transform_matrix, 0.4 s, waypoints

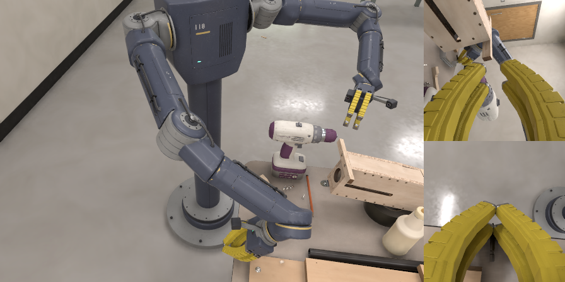R 648 -236 15, -36 -53 -77, -83 56 0, 0. L 550 253 239, 55 -84 -2, 1 -2 100, 17. Camera 989 -453 852, -64 31 -70, 45 89 -1
right matrix: -0.434 -0.825 -0.361 0.648 -0.631 0.565 -0.532 -0.236 0.643 -0.004 -0.766 0.015; gripper: 0.000
left matrix: 0.836 0.009 0.548 0.550 0.548 -0.017 -0.836 0.253 0.002 1.000 -0.020 0.239; gripper: 0.017

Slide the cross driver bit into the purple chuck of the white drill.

right matrix: -0.435 -0.825 -0.361 0.650 -0.631 0.565 -0.531 -0.234 0.642 -0.003 -0.767 0.016
